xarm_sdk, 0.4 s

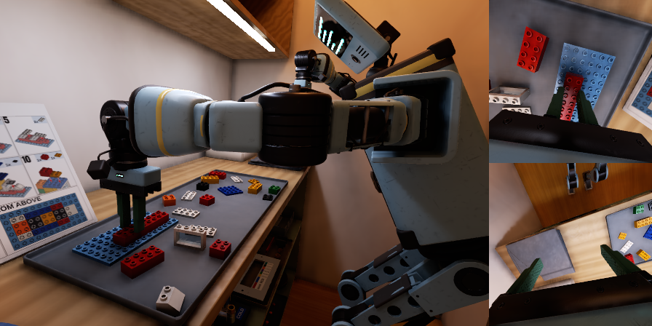R 401 -201 1125, -1 0 -100, 0 100 0, 110. L 519 572 882, -1 1 -100, 99 10 -1, 25. Camera 115 890 1125, 43 -87 -22, -89 -46 6
right.set_servo_cartesian([401.4, -200.9, 1125.0, -180.0, -0.5, 179.9])
right.set_gripper_position(850)
left.set_servo_cartesian([518.6, 572.3, 881.5, -179.7, -0.5, 95.8])
left.set_gripper_position(191)

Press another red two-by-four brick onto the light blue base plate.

right.set_servo_cartesian([401.3, -200.9, 1125.3, -180.0, -0.4, 180.0])
left.set_servo_cartesian([518.6, 572.1, 880.4, -179.7, -0.5, 95.8])
left.set_gripper_position(268)
